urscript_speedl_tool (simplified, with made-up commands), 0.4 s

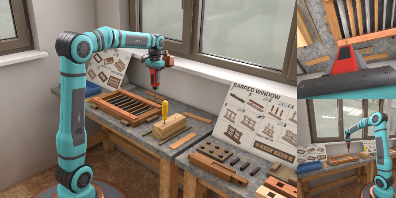R 34 591 1577, 0 100 0, -71 0 71, 42. Camera 797, 0 41 91, 100 1 0

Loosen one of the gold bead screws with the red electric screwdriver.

speedl(in_tool([0.000, 0.000, -0.020, 0.00, 0.00, 0.00]), a=5)
rq_move(181)
